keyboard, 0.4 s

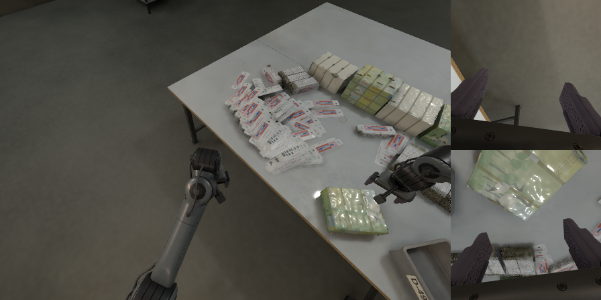R 598 687 227, 30 95 11, -68 13 72, 94. L -50 662 232, 0 100 0, -97 0 -23, 94. Base. Camera 972, 0 86 51, 100 0 0

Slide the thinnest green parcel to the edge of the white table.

R> d53 f30 s2 i4 e15 l3
